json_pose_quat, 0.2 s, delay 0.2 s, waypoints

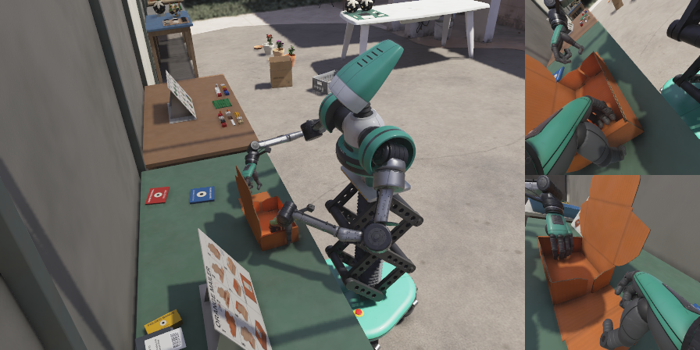R 461 -219 60, -13 44 -89, 75 64 20, 29, tips 15 16 110, 16 77 108, 6 44 74, -10 41 66, -21 39 59. L 407 92 20, -2 6 -100, -8 99 7, 48, tips 15 -16 125, 21 -79 126, 4 -78 126, -13 -78 121, -28 -80 109. Base. Camera 722 1332 1122, -16 -83 -53, -97 24 -8
{"right": {"position": [0.461, -0.219, 0.060], "rotation": [0.152, -0.387, -0.891, -0.180], "gripper": 0.029, "thumb": [0.015, 0.016, 0.110], "index": [0.016, 0.077, 0.108], "middle": [0.006, 0.044, 0.074], "ring": [-0.010, 0.041, 0.066], "little": [-0.021, 0.039, 0.059]}, "left": {"position": [0.407, 0.092, 0.020], "rotation": [0.010, 0.040, -0.999, -0.033], "gripper": 0.048, "thumb": [0.015, -0.016, 0.125], "index": [0.021, -0.079, 0.126], "middle": [0.004, -0.078, 0.126], "ring": [-0.013, -0.078, 0.121], "little": [-0.028, -0.080, 0.109]}, "base": [0.000, 0.000, 0.000]}

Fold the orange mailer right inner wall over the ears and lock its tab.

{"right": {"position": [0.465, -0.241, 0.058], "rotation": [0.084, -0.199, -0.968, -0.129], "gripper": 0.031, "thumb": [0.016, 0.015, 0.107], "index": [0.016, 0.079, 0.108], "middle": [0.006, 0.044, 0.075], "little": [-0.021, 0.039, 0.060]}, "left": {"position": [0.403, 0.097, 0.005], "rotation": [0.021, 0.038, -0.998, -0.050], "gripper": 0.051, "index": [0.021, -0.080, 0.125], "middle": [0.004, -0.084, 0.129]}}
